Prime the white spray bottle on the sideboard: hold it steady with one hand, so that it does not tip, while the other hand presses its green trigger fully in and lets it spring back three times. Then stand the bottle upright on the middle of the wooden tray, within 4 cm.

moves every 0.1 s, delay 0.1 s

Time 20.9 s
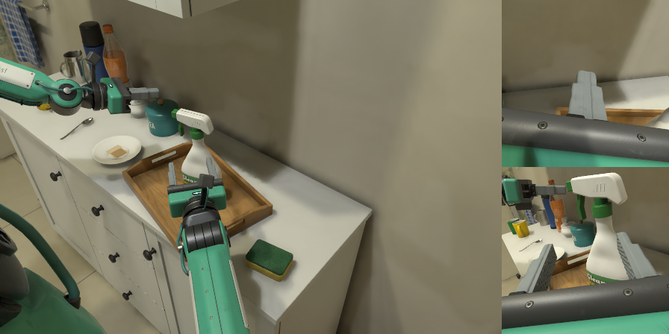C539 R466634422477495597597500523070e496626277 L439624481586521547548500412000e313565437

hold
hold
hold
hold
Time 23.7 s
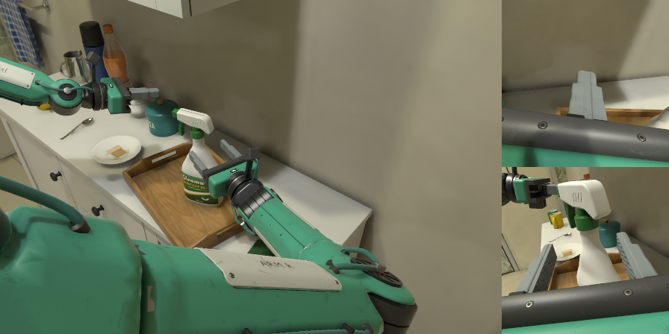C539 R472633438445495583583500555070e525594312 L439624481586521547548500412000e313565437

R482497526500500500500
R487498518
R494498508
R498498502
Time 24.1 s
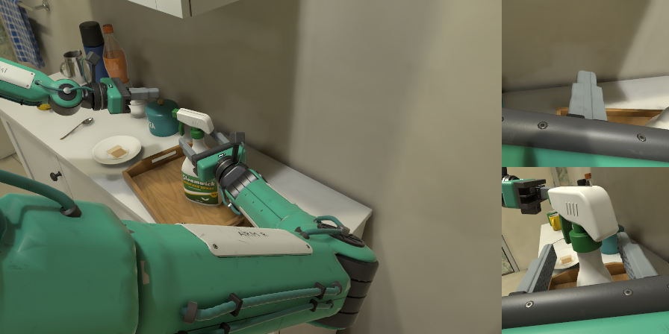C539 R467633447445495583583500556070e519595320 L438624481586521547548500412000e313565437

hold
R500499498500500500460
R500499498500500500460
R500499498500500500460
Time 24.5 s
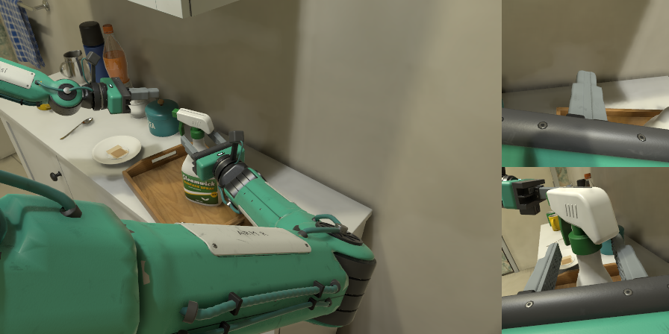C539 R467633447445495583583500556033e519595321 L439624481586521547548500412000e313565437

R500499499500500500464
R499499498
hold
hold
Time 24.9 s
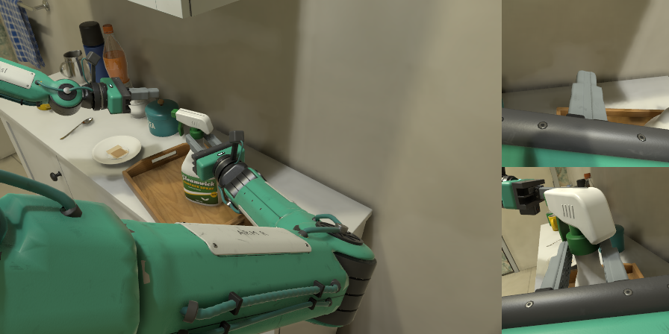C539 R467633447445495583583500555033e519595320 L439624481586521547548500412000e313565437

hold
R500494499
R499489499
R496486501
R492486503
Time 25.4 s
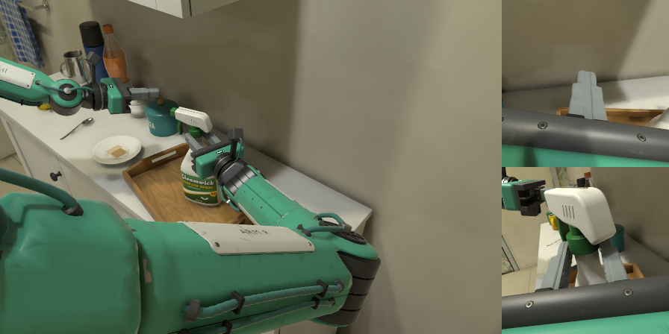C539 R466630448445496583583500556033e520594320 L439624481586521547548500412000e313565437

R486489504
R484493506
R485499506
R488503505
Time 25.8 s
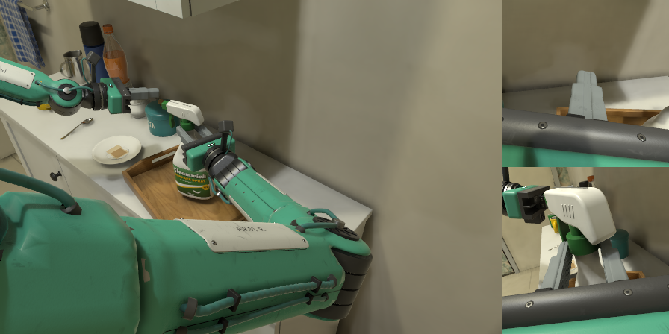C539 R460629451444495583583500556033e517595323 L438624481586521547548500412000e312565437

R492505502
R495505499
R498505498
R499504498
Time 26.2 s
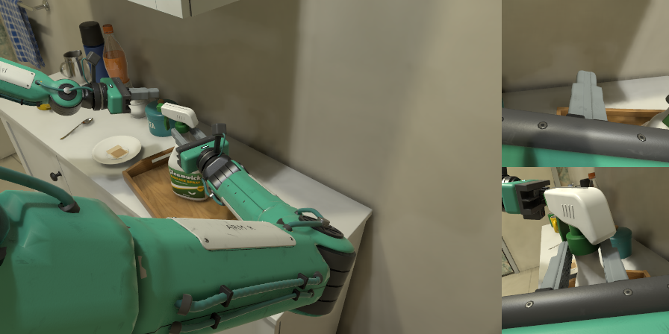C539 R458633452445495583583500556033e514596325 L439624481586521547548500412000e313565437

hold
R500499498501500500500
hold
hold
R500498499
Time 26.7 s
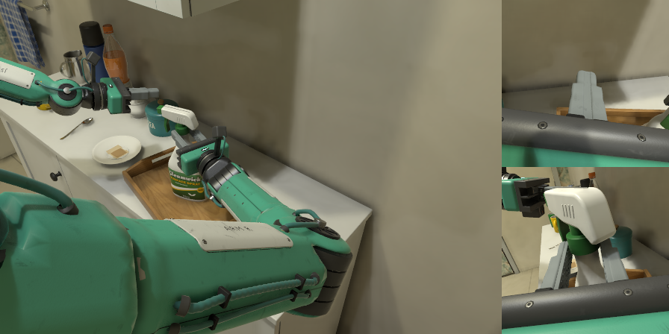C539 R458633452444495583583500556033e513597325 L439624481586521547548500412000e313565437

hold
hold
hold
R500499498500500500537
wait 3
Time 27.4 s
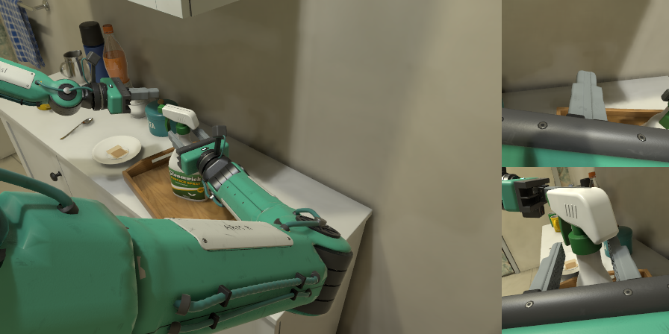C539 R458633452444495583583501556069e514596325 L438624481586521547548500412000e313565437

R501499497
R507500488
R515502475
R524503462
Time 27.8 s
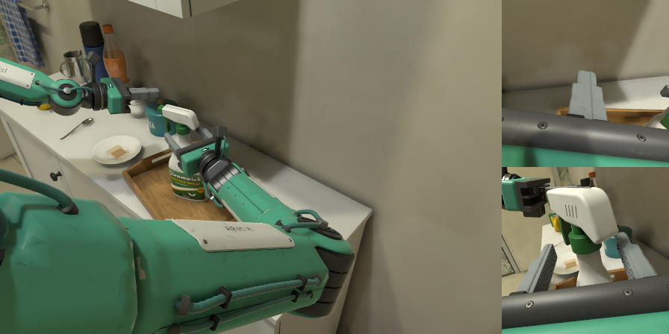C539 R461633447445495583583501556070e517597320 L438624481586521547548500412000e313565437

R529502455501500500500
R531502453
R528502456
R518500471
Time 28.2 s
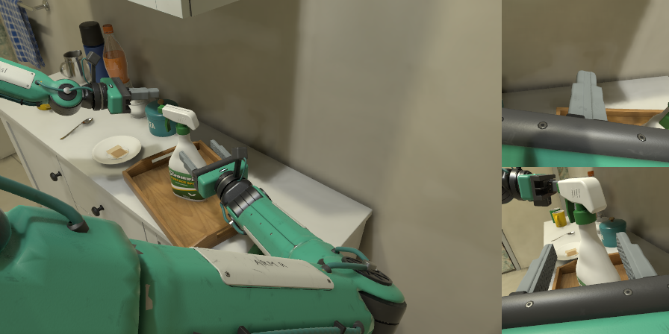C539 R472635431445495583583500555070e528596303 L439624480586521547548500412000e313565437

R506499488
hold
hold
hold
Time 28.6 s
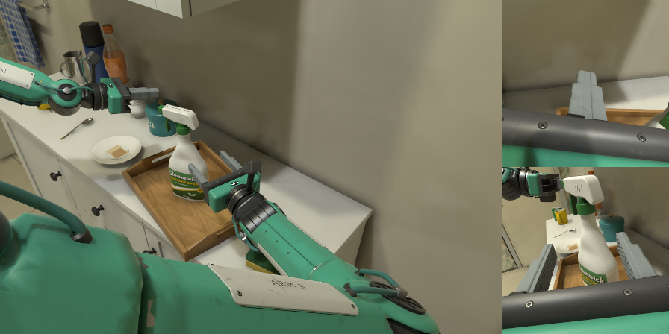C539 R475635426445495583583500556070e529595300 L438624481586521547548500412000e313565437

hold
hold
hold
hold
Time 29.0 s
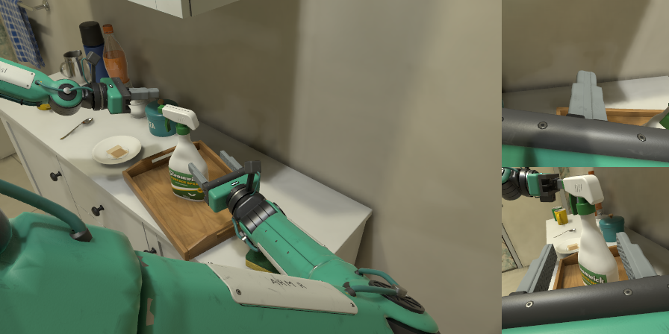C539 R475635426445495583583500556070e529595300 L439624481586521547548500412000e313565437

R500499499
hold
hold
hold
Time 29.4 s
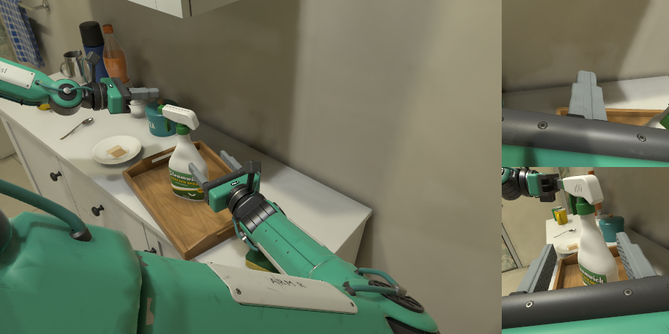C539 R475635426444495583583500556070e529595300 L439624481586521547548500412000e313565437

hold
hold
hold
hold
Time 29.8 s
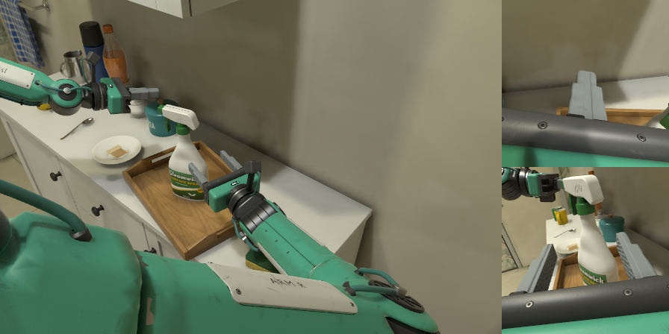C539 R475635426444495583583500556070e529595300 L439624481586521547548500412000e313565437

done
